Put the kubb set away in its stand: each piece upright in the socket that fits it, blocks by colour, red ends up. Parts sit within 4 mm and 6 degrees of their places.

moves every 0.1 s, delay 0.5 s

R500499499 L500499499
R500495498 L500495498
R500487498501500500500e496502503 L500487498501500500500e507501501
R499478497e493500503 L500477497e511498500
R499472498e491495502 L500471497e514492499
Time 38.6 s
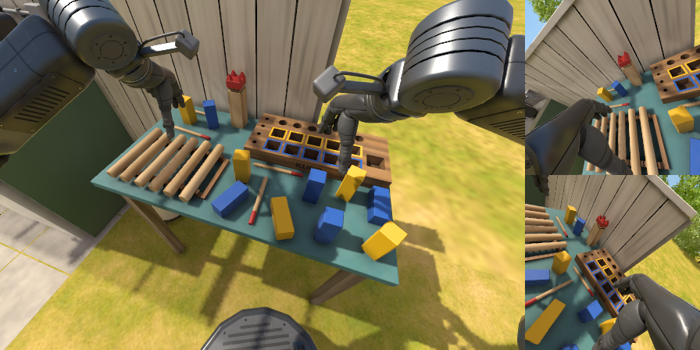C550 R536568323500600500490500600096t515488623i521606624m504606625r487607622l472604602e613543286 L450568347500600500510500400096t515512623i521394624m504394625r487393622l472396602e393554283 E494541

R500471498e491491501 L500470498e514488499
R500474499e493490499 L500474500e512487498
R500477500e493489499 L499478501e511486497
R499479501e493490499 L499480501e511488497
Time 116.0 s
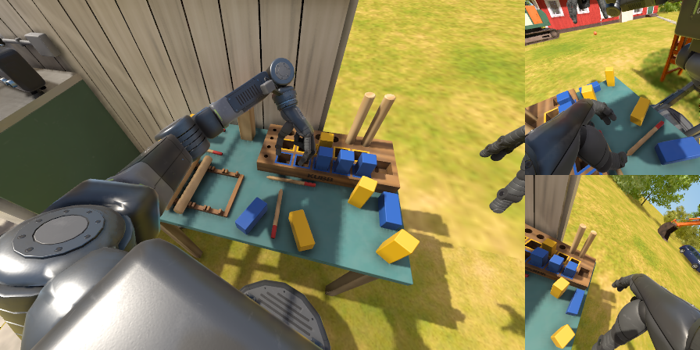C553 R591569295500600500551500586096t515488623i523606624m506606625r490540567l479539560e626559224 L513614344470584455413496550057t515490624i524417625m507417625r490459566l479460559e446584335 E531550

L484523484494503503500e493508494
L491514490e496506496
hold
hold
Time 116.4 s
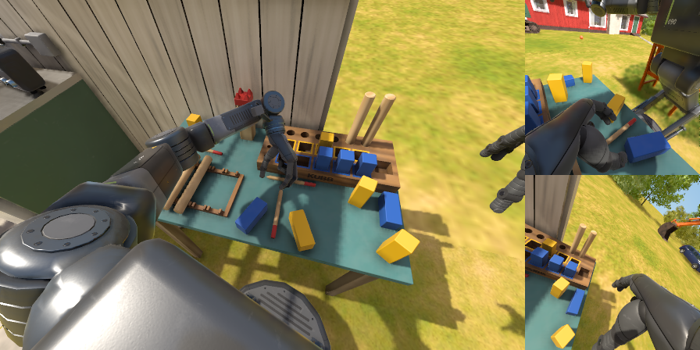C553 R591569295500600500551500586096t515488623i523606624m506606625r490540567l479539560e626559224 L500628332458570443419498558057t515490624i524417625m507417625r490460566l479461560e440589332 E531550

L500499500
hold
L498503498
L496511494
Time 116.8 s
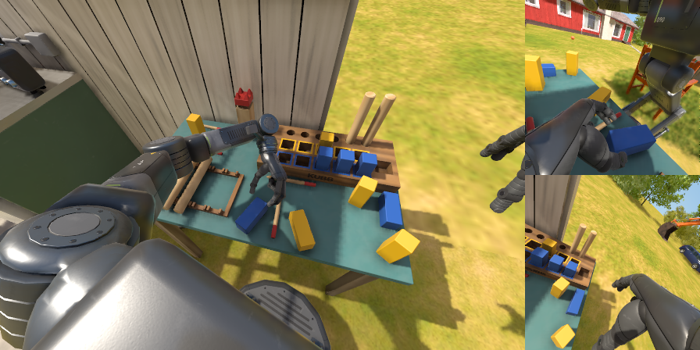C553 R591568295500600500551500586096t515488623i523606624m506606625r490540567l479539560e626559224 L494636327453564439421500561057t515490624i524417625m507417625r490460566l478461560e438591330 E531550

L494517491
L494517490
L494514491
L495511493
L497507496
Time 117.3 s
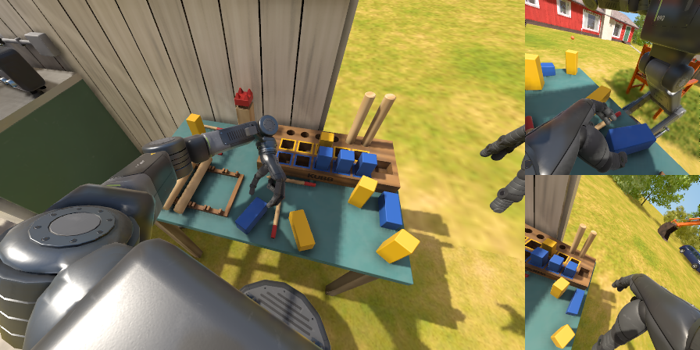C553 R591569295500600500551500586096t515488623i523606624m506606625r490540567l479539560e626559224 L493638326453564439421500561057t515490624i524417625m507417625r490460566l478461560e437592329 E531550

L499503498
hold
hold
hold
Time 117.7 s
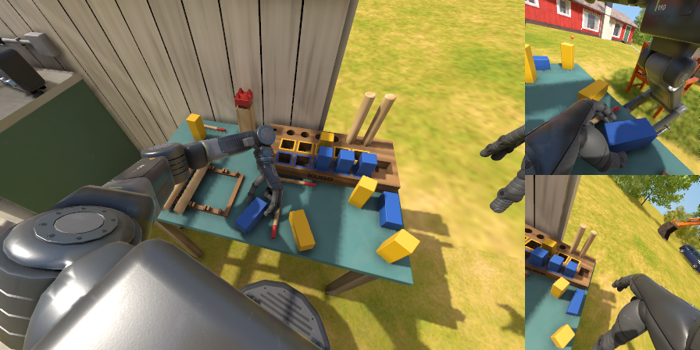C553 R591568295500600500551500586096t515488623i523606624m506606625r490540567l479539560e626559224 L491644323453564439421500561057t515490624i524417625m507417625r490460566l478461560e436595328 E531550

hold
hold
L500499499
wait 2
Lt500495500i500505500m500505500
hold
Lt500495500i500505500m500505500
Lt500496500i500505500m500505500
Lt500496500i500505500m500505500
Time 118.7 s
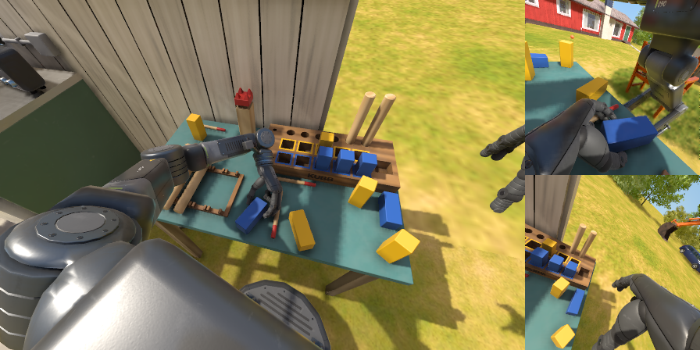C553 R591569295500600500551500586096t515488623i523606624m506606625r490540567l479539560e626559224 L491645323453564439421500561057t515490624i524417625m507417625r490460566l478461560e435595327 E531550

Lt500496500i500505500m500505500
Lt500501500i500501500m500506500
Lt500495499i499502499m500502499
Lt501486498i499506499m499505498r500500498l501499498
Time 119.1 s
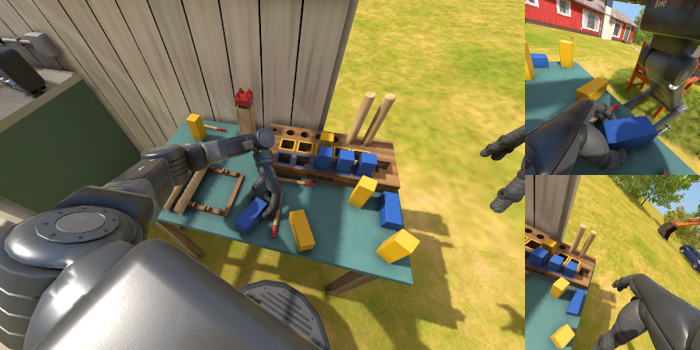C553 R591569295500600500551500586096t515488623i523606624m506606625r490540567l479539560e626559224 L491645322453564439421500561046t515484624i524423625m507423626r490460566l478461560e435595327 E531550

Lt502477495i499510498m499508497r500500497
L500492499t502478495m499509497l501500497
L501479500t502478495i499512498m500511497r500500497l500500497
L504471503502502496500r500500497
L508471509503506490500r500500497l500500498
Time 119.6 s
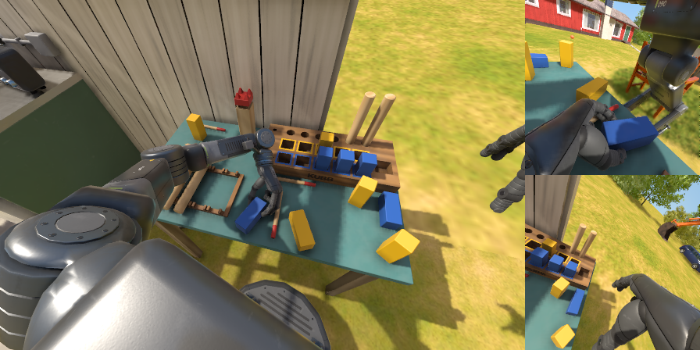C553 R591569295500600500551500586096t515488623i523606624m506606625r490540567l479539560e626559224 L491645322453564439421500561041t515483624i524427625m506427625r490460565l479461559e436595327 E531550

L512475513504508486500r500500497l501499498
L515479516505509484500
L515482516506510484500r500499497l500499498
L515483515506510484500e513489508
